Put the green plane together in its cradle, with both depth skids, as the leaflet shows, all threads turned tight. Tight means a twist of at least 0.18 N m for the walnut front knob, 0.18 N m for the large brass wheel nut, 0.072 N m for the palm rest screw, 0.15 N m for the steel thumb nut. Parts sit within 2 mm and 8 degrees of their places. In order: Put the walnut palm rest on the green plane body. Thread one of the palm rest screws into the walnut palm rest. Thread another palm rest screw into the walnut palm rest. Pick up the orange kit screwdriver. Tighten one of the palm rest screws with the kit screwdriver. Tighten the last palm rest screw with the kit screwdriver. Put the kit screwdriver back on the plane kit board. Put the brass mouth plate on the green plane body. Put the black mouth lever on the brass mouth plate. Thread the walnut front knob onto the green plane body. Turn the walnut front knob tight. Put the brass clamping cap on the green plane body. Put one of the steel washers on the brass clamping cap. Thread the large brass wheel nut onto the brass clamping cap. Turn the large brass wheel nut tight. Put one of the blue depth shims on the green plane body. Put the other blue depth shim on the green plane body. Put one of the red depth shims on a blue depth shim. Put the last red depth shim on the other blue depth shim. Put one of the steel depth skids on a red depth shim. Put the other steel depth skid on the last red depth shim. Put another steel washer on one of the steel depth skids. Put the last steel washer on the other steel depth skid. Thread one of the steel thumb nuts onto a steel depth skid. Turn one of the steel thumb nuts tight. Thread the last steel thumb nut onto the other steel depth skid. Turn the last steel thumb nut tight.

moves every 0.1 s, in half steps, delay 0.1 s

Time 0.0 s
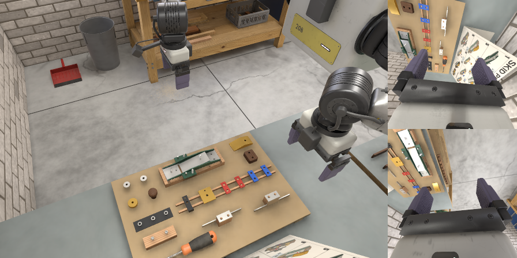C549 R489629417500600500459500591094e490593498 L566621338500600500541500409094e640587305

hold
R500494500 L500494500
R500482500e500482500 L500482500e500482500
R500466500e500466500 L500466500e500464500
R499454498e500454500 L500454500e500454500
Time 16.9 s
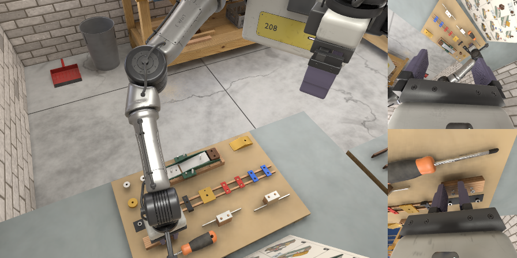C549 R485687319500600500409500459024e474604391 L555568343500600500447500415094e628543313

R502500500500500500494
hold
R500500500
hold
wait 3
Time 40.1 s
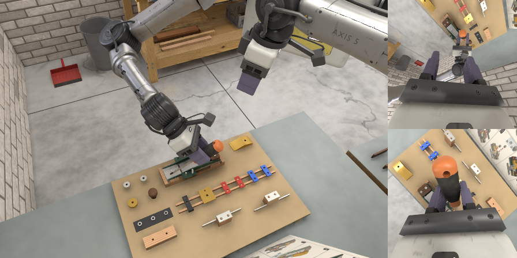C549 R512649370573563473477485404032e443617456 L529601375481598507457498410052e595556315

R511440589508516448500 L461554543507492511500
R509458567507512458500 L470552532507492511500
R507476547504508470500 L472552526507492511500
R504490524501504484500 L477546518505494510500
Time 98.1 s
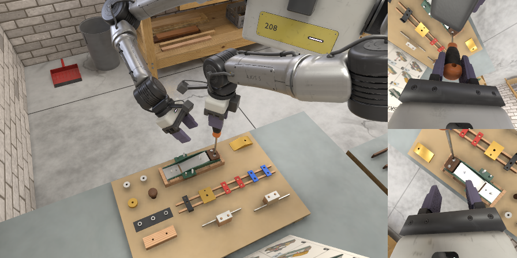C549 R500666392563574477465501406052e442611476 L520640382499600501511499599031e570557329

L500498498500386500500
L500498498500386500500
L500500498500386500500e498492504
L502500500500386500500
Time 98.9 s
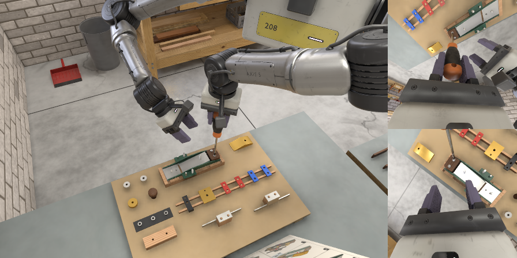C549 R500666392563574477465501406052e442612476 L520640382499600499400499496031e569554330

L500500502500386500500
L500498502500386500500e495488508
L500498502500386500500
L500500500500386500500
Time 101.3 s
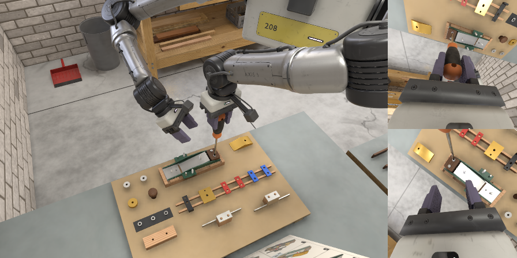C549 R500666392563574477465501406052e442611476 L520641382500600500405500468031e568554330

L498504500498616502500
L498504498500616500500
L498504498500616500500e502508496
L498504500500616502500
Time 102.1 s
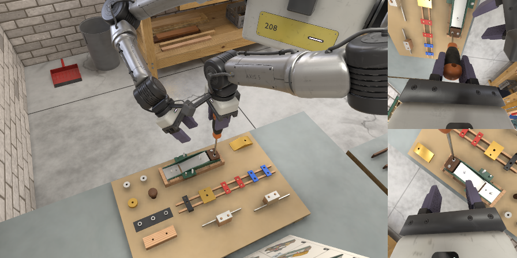C549 R500666392563574477465501406052e442611476 L519641382499600501492499600031e569556329

L500504502500616500500e502506496
L500504500500610502500
L500504500500568500500
L500504500500526500500
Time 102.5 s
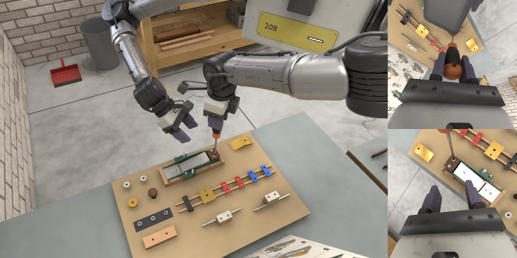C549 R500666392563574477465501406052e442612476 L519641382500600501559499581031e569558329

hold
hold
L502498500
L500492500500492500500
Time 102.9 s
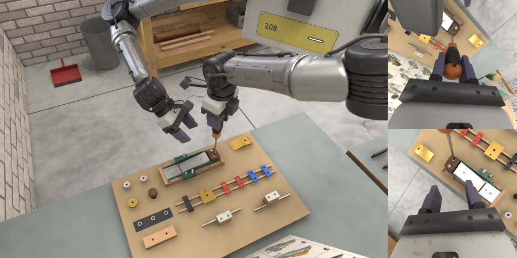C549 R500666392563574477465501406052e442612476 L519641382500600501561499579031e569558329

L500492500500452500500e502490500
L500496498500410500500e498486506
L500498498500392500500
L500500500500388500500
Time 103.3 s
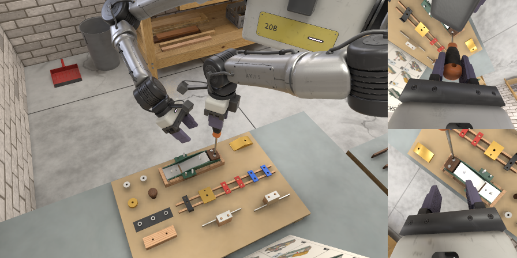C549 R500666392563574477465501406052e442612476 L519640382499600501510499599031e569555329

L500500500500386500500e498492504
L500500500500386500500
L502500498500386500500
L502500500500386500500e498490504
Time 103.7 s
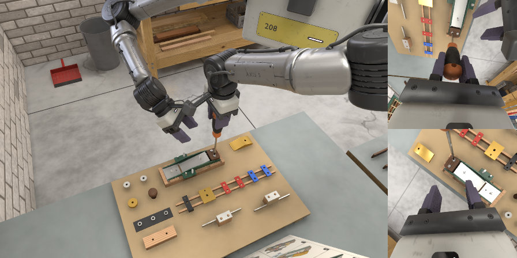C549 R500666392563574477465501406052e442612476 L520640382499600500431499573031e569555330

L500498500498386500500
L500498500498386500500e493488510
L500500500500386500500
L502500500500386500500e498492504
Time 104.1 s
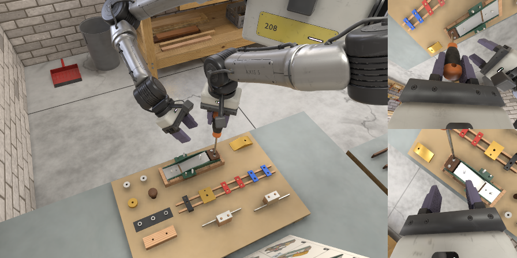C549 R500666392563574477465501406052e442612476 L520640382500600499400499496031e568552331

L500500500500386500500
L500500502500386500500e495488508
L500500502500386500500
L500498500500386500500e495488508
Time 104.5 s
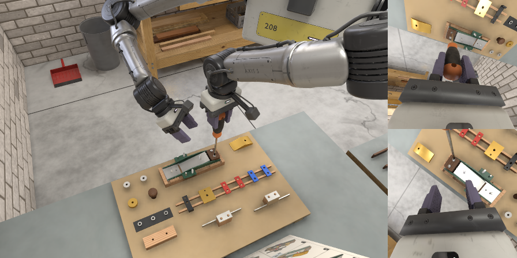C549 R500666392563574477465501406052e442612476 L520640382501600499438499422031e567550333

L500500500500386500500
L500500502500386500500e495488508
L500500502500386500500
L500498500500386500500e497484510
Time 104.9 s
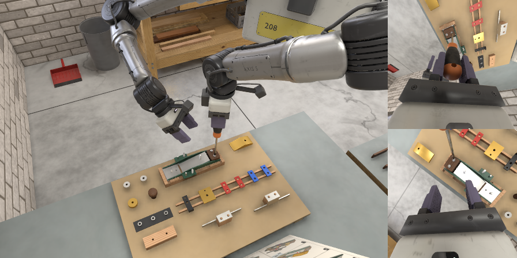C549 R500666392563574477465501406052e442611476 L520640382501600500519499402031e566548334

L500498500500386500500
L498500500500394500500
L500506500500434500500
L500512500500484500500
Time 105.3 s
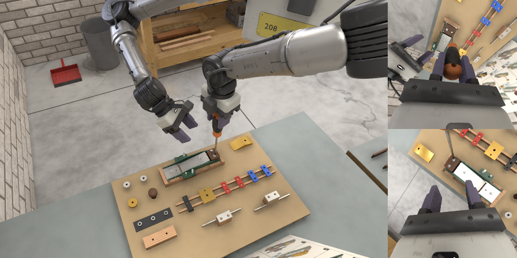C549 R500666392563574477465501406052e442612476 L520641382501600501578499437031e566546336

L500510500500544500500e496506502
L502504500500590500500e498508498
L502504500500612500500
L502504500500616500500
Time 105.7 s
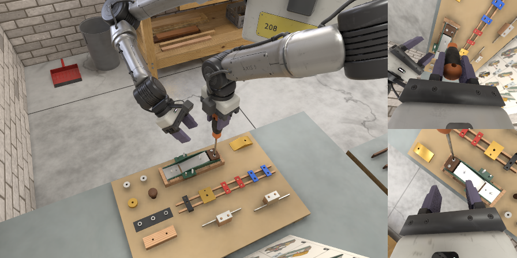C549 R500666392563574477465501406052e442611476 L520641382501600500535500406031e566548335

L502504498500616500500e502514494
L502504498500616500500
L500504498500616500500
L500504498498616500500e500510496
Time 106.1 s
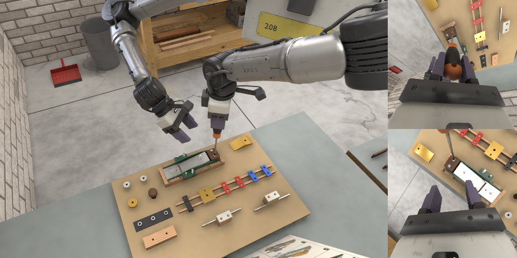C549 R500666392563574477465501406052e442612476 L520641382501600500452500412031e567551333

L500504498498616500500
L500504498500616500500e502508496
L500504498500616502500
L500504498500616502500e502508496
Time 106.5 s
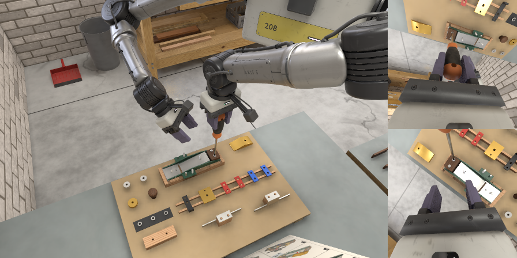C549 R500666392563574477465501406052e442612476 L520642382500600500405500468031e568552332

L498504500498616502500
L498504500500614500500
L498504498500616502500e502508496
L500504498500616502500
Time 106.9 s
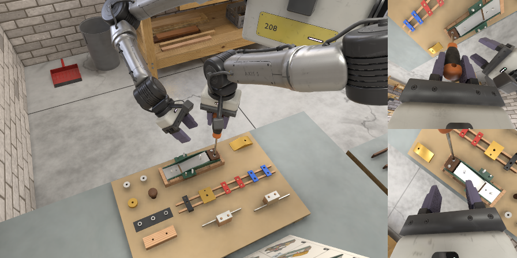C549 R500666392563574477465501406052e442611476 L520642382500600500414500550031e568554331

L500504500500616502500
L498504500500616500500e500508498
L498504500500616500500
L500504502500616502500
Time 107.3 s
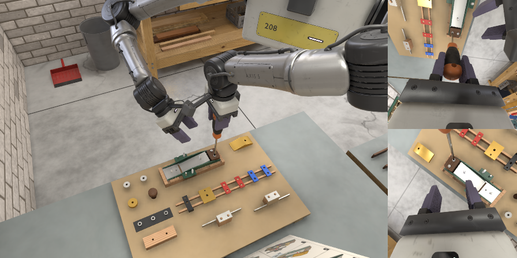C549 R500666392563574477465501406052e442612476 L519642382500600501492499600031e569555330

L500504502500616502500e500508498
L500504500500610500500
L500504500500570500500
L500504500
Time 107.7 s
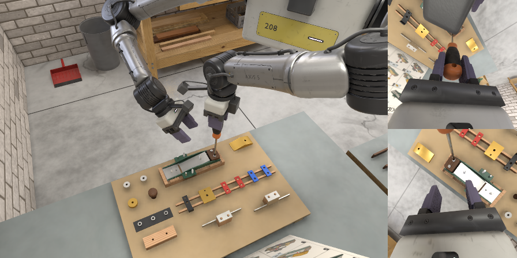C549 R500666392563574477465501406052e442611476 L519642382500600501557499582031e569557329

L500504500500506500500
hold
hold
L500498500
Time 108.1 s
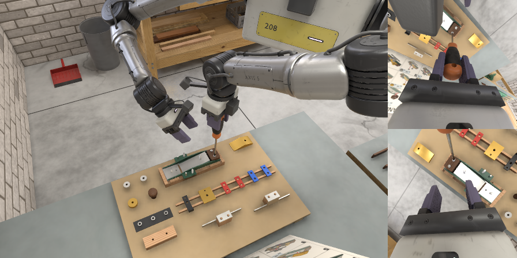C549 R500666392563574477465501406052e442611476 L519642382500600501561499579031e569557329

L500492500500494500500
L500492500500458500500e500486504
L500496498500418500500e500486504
L500498498500400500500
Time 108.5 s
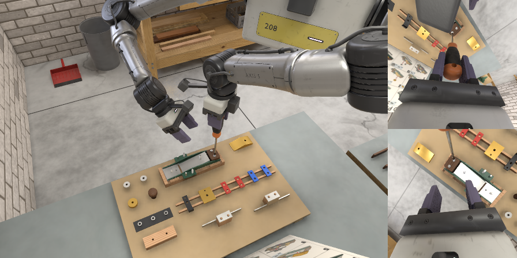C549 R500666392563574477465501406052e442612476 L519641382500600501534499594031e569555330

L500498500500394500500
L500500500500394500500e498490504
L500500500500396500500
L500500500500396500500
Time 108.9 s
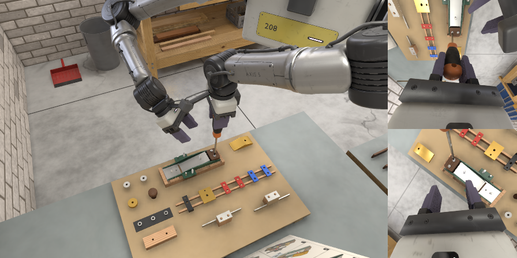C549 R500666392563574477465501406052e442611476 L519640382499600500457499590031e569553330

L502500500500396500500e495490508
L502500500498396500500
L500498500498396500500
L500498500500396500500e498492504
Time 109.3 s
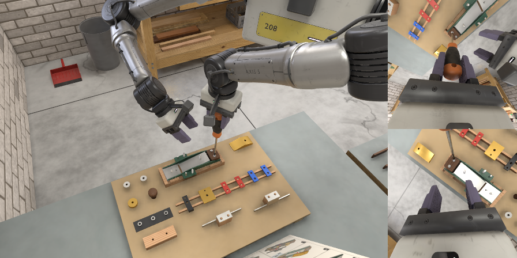C549 R500666392563574477465501406052e442612476 L520640382499600499406500534031e568552332

L500500500500396500500
L500500500500394500500e495488508
L500500500500394500500
L500500500500396500500
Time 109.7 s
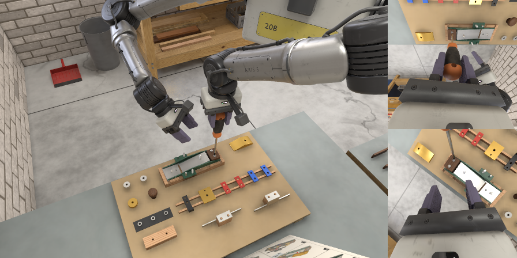C549 R500666392563574477465501406052e442612476 L520641382500600499414500448031e567550333

L502500500500404500500e495490508
L502506500500440500500
L500510500500486500500
L500508500500546500500
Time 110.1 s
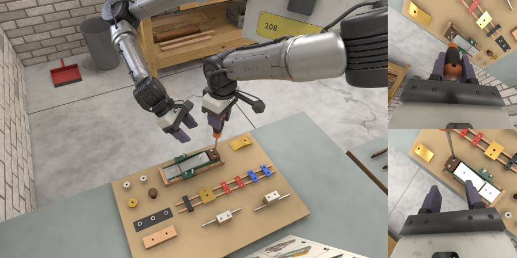C549 R500666392563574477465501406052e442611476 L520642382501600499434500425031e566549334

L500504498500594500500e502508496
L500504498500614500500
L500504500500618502500e502510494
L500504500500620502500
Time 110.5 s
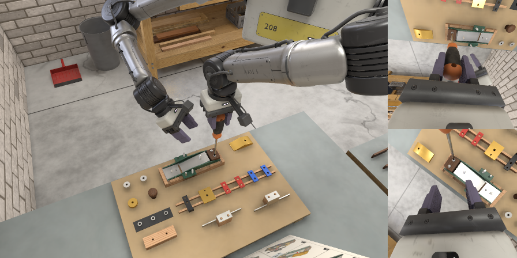C549 R500666392563574477465501406052e442611476 L520642382500600499400500499031e567551332

L498504500500620500500
L498504500500622500500e502510496
L500504500500614502500
L500504500500572502500
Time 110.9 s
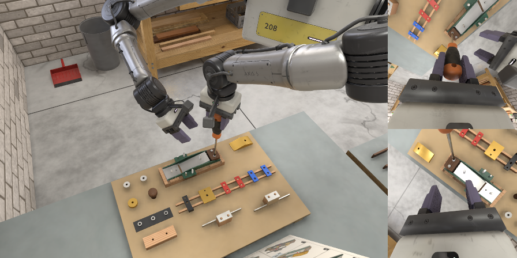C549 R500666392563574477465501406052e442612476 L520642382500600500426500567031e568553331

L500504500500530502500
hold
hold
hold
L500504500500550500500e498500502
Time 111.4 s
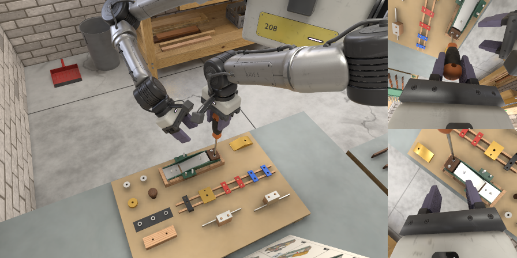C549 R500666392563574477465501406052e442612476 L520642382499600500434500575031e568553331

L500504500500590500500
L500504500500570502500
L500504500500530502500
hold
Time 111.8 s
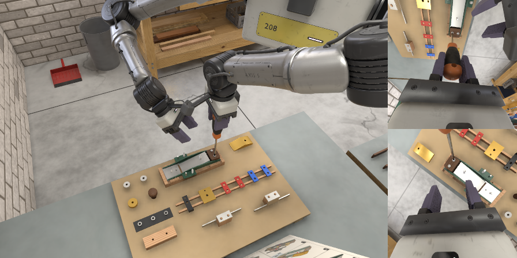C549 R500666392563574477465501406052e442612476 L520642382499600501470499595031e568554330

hold
hold
L500504502500494500500
L500504500500484500500
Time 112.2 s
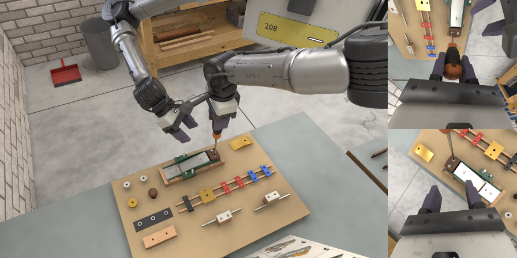C549 R500666392563574477465501406052e442612476 L519642382500600500467499594031e568554331

L502504500500486502500
L502504500
hold
hold
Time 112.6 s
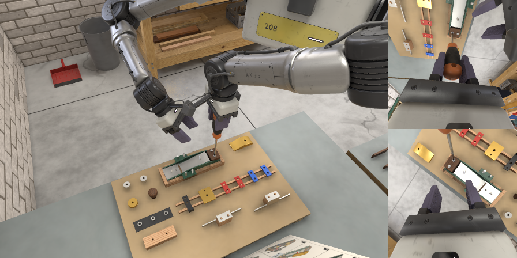C549 R500666392563574477465501406052e442612476 L520642382499600500462499593031e569554330

L500494500
L500486500500498500500
L498484500500486502500
L498486502502466504500e504486500
L498488502506440506500e508484499
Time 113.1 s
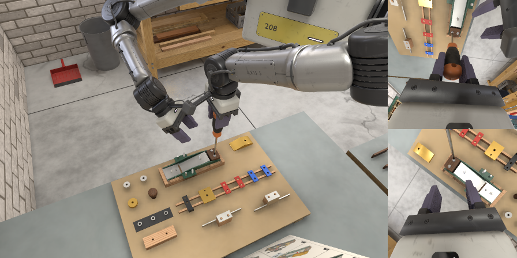C549 R500666392563574477465501406052e442611476 L519639382497600501451498587031e569552330

L496488502507420509500e510484497
L496486504509410509500
L494484506513406509500
L494486506515406509500
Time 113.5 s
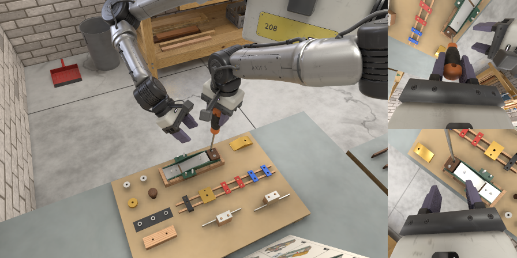C549 R500666392563574477465501406052e442612476 L519636383490599503413490548031e572550329

R500496500 L491486507516408507500e508494495
R502478500496500494500 L489488507518408505500e506496496
R502454498493500483500 L489490509520408505500e506504494
R504424498488500471500 L489494509524408506500e507512492
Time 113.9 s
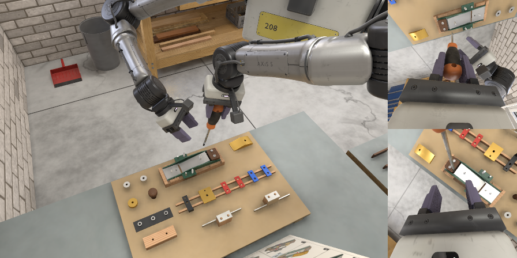C549 R500663392566571475465500406052e441610478 L517634384482598506404483479031e574550328

R506400496485500463500 L491496507526410506500
R508394497483500459500 L491498507526410504500
R512404495483500459500 L494498506526414502500
R527436490488500471500 L496498504522432502500
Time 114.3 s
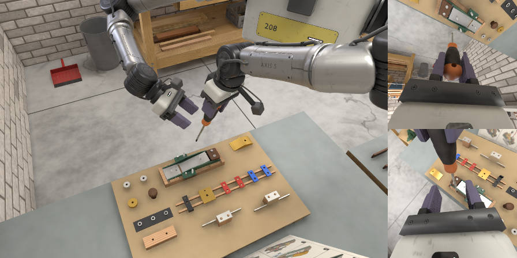C549 R502642391582548469464499407052e441606483 L515633386473596509439490421031e575554325

R541472485495500486500 L496498502516456501500
R548498482 L498500502508478501500
R546512481
R535516487
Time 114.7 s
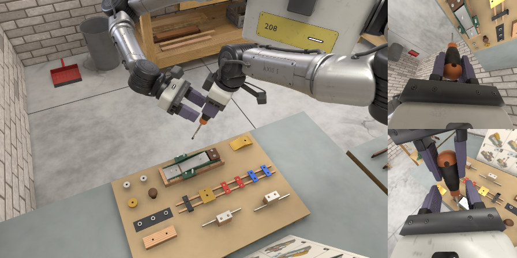C549 R511638387586538467464500407052e442611478 L514633386470595510464498407031e576557324

R523512492500500500460 L500498498500500500500
R510506497500500500460
R504502498500500500460 L500500500
R500500500
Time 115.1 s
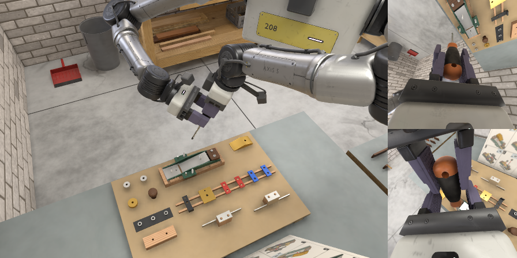C549 R515639386586538467464500407047e443613476 L514632386470595510464498407031e576557324

R500500500500500500467
hold
hold
hold
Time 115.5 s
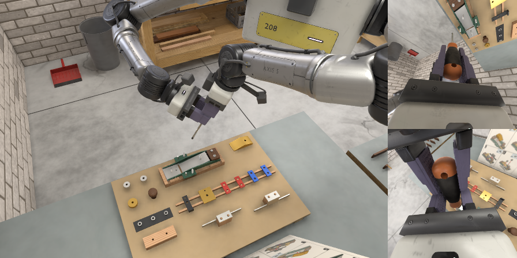C549 R515639386586538467465500406031e443613476 L514633386470595510465499406031e576557324

hold
hold
L500500498500498500521
hold
hold
L500500498500500500500
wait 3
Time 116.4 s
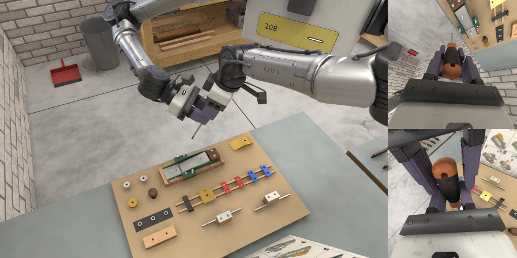C549 R515639386586538467464500407031e443613476 L514633386470595510465499406052e577557324

hold
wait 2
L504482500e504478502
L510464497e514468499
L517446493e527460494
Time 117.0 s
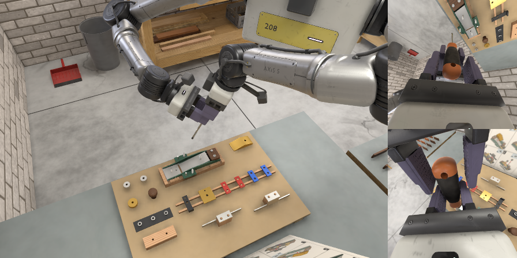C549 R515639386586538467464500407031e443613476 L515630386470595510465498406052e578553324

R500502496500500502500 L521436490
R498512480497498510500 L522418474496506498500
R493526457497496520500e498508452 L522406453492514493500
R491544427495490534500e500514418 L517402431489524487500
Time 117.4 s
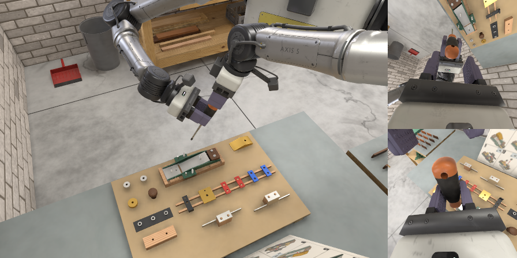C549 R514642382584544468466496406031e442615471 L520612380472596509460497408052e588542322

R487556407493486546500e506518392 L512408417487532483500
R486562397492484552500e513516381 L511410411485536481500
R484566396494482552500e521510377 L511412413485538481500
R482566394496480552500 L510412415488540479500
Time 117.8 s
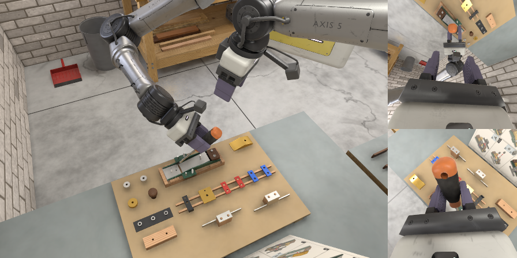C549 R512654363570567473480483404031e445618446 L522594364485599505440495420052e599534321

R482566394498478552500 L510416417490538479500
R482564394500476550500 L509434436493528485500
R482564396502476550500 L505456456497518490500
R482562396504474548500 L504480478496510494500
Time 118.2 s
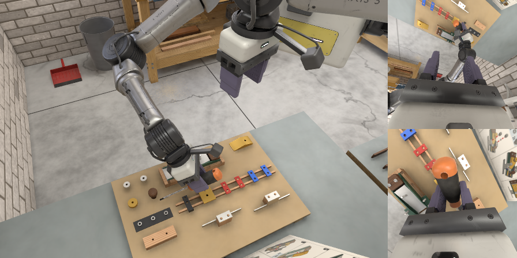C549 R508668340544588483504479402031e456618419 L524578348498600501423499437052e602531321

R482562398506472549500 L500496494
R483560410509472547500
R486558425511472545500
R488552445509478535500
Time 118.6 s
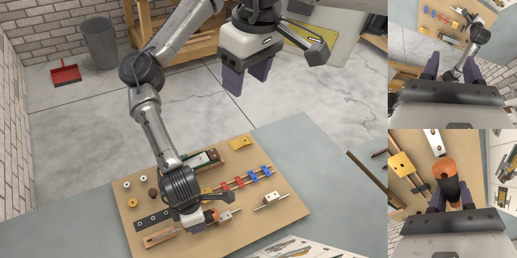C549 R504681320514599495530491405031e476615395 L525576347500600500421500439052e602531321

R493546465506486523500
R493538485503492512500
R498528498
R500516502
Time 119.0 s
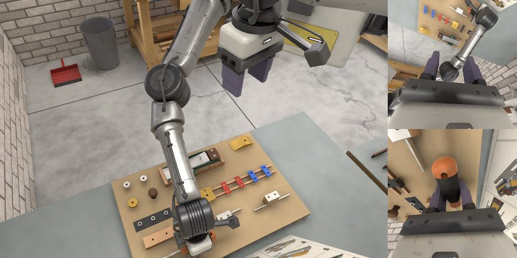C549 R503690313499600500540500408031e488616388 L525576347500600500421500439052e602531321

R500510500
hold
hold
hold
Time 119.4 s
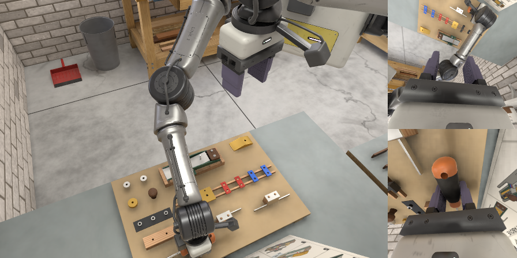C549 R503692313499600500540500408031e489617388 L525576347500600500421500439052e602531321

hold
R500500500500500500517
hold
hold
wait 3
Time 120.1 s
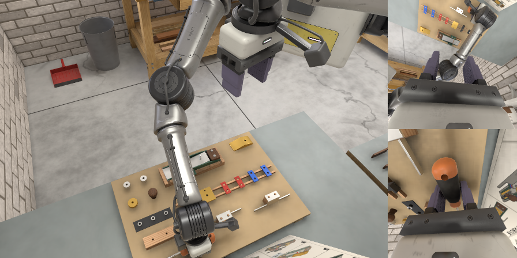C549 R503692313499600500540500408048e489617388 L524576347500600500421500439052e602531321

hold
hold
R500484500
R500456500e472476502
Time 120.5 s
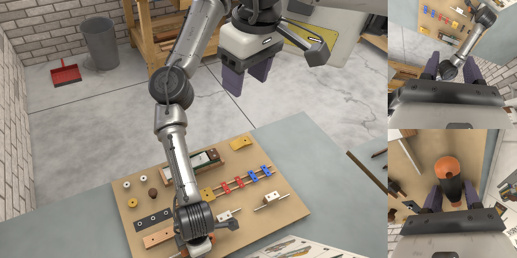C549 R503692313499600500540500408048e488616388 L525576347500600500421500439052e602531321

R503436516500500500511e445466514
R511430543
R520454580500500498500
R528492608
